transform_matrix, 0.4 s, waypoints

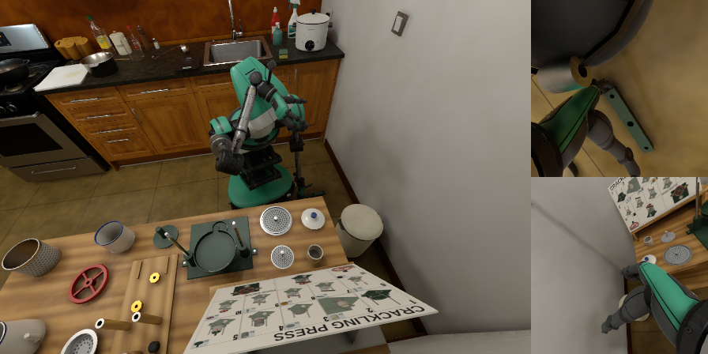R 450 73 1103, 37 86 -37, 84 -47 -27, 96, tips 15 -12 123, 21 106 124, 4 106 125, -13 107 122, -28 104 102. L 207 371 71, 13 77 -62, -1 63 78, 96, tips 15 36 106, 21 -130 107, 4 -131 108, -12 -130 104, -31 -125 83. Base. Camera 1007 -346 1566, -58 24 -78, 45 89 -5
right matrix: 0.407 0.837 0.366 0.450 0.206 -0.474 0.856 0.073 0.890 -0.273 -0.365 1.103; gripper: 0.096; thumb: 0.015 -0.012 0.123; index: 0.021 0.106 0.124; middle: 0.004 0.106 0.125; ring: -0.013 0.107 0.122; little: -0.028 0.104 0.102
left matrix: -0.991 -0.010 0.135 0.207 0.099 0.626 0.774 0.371 -0.092 0.780 -0.619 0.071; gripper: 0.096; thumb: 0.015 0.036 0.106; index: 0.021 -0.130 0.107; middle: 0.004 -0.131 0.108; ring: -0.012 -0.130 0.104; little: -0.031 -0.125 0.083
base: 0.000 0.000 0.000

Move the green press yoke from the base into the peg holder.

right matrix: 0.407 0.837 0.365 0.451 0.204 -0.473 0.857 0.073 0.891 -0.274 -0.363 1.102
left matrix: -0.991 -0.010 0.133 0.207 0.098 0.623 0.776 0.372 -0.090 0.782 -0.616 0.071; middle: 0.004 -0.128 0.109
base: 0.000 0.006 0.000
